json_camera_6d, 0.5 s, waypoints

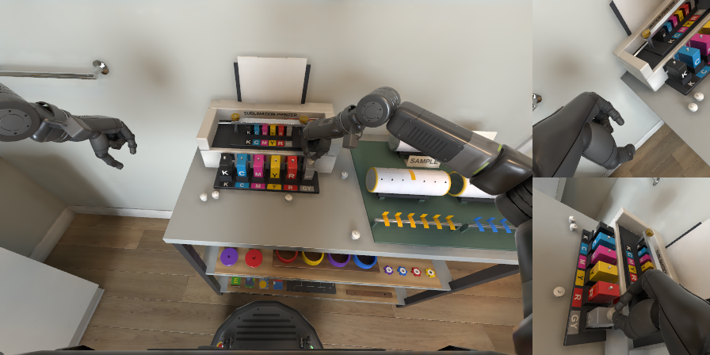R 132 -64 624, -2 60 80, -86 -41 29, 0, tips 15 38 123, 17 53 124, 6 44 70, -10 41 62, -22 40 56. L -341 -51 517, 1 62 78, -27 76 -60, 21, tips 15 -22 124, 15 -72 126, 7 -44 74, -10 -40 66, -21 -39 59. Base. Head 0 50. Camera 564, 0 -63 -78
{"right": {"position": [0.132, -0.064, 0.624], "rotation": [-0.502, 0.689, -0.523, -0.865, -0.413, 0.285], "gripper": 0.000, "thumb": [0.015, 0.038, 0.123], "index": [0.017, 0.053, 0.124], "middle": [0.006, 0.044, 0.070], "ring": [-0.010, 0.041, 0.062], "little": [-0.022, 0.040, 0.056]}, "left": {"position": [-0.341, -0.051, 0.517], "rotation": [0.964, 0.204, -0.171, -0.266, 0.756, -0.598], "gripper": 0.021, "thumb": [0.015, -0.022, 0.124], "index": [0.015, -0.072, 0.126], "middle": [0.007, -0.044, 0.074], "ring": [-0.010, -0.040, 0.066], "little": [-0.021, -0.039, 0.059]}, "base": [0.000, 0.000, 0.000], "head": [0.001, 0.873]}

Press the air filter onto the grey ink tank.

{"right": {"position": [0.132, -0.064, 0.626], "rotation": [-0.499, 0.689, -0.526, -0.867, -0.409, 0.285], "gripper": 0.000, "thumb": [0.015, 0.041, 0.122], "index": [0.017, 0.052, 0.123], "middle": [0.006, 0.044, 0.070], "ring": [-0.010, 0.041, 0.063], "little": [-0.021, 0.040, 0.057]}, "left": {"position": [-0.341, -0.052, 0.519], "rotation": [0.964, 0.204, -0.171, -0.266, 0.755, -0.600], "gripper": 0.021, "thumb": [0.016, -0.022, 0.125], "index": [0.015, -0.071, 0.126], "middle": [0.007, -0.044, 0.074], "ring": [-0.010, -0.041, 0.065], "little": [-0.022, -0.039, 0.060]}, "base": [0.000, 0.000, 0.000], "head": [0.001, 0.872]}
